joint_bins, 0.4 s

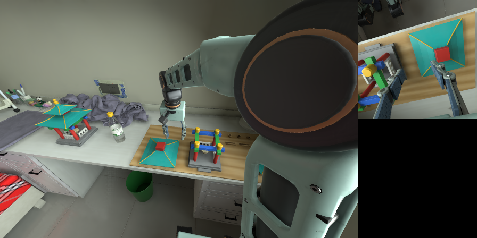R joints -35 11 -3 102 -3 63 33, 422 232 177, 9 -1 -100, -1 100 -1, 66. Torso joints 218. Base. Camera 6 148 589, 79 12 -59, 15 -99 0

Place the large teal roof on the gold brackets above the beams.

114 172 127 94 140 131 135 122 128 128 128 128
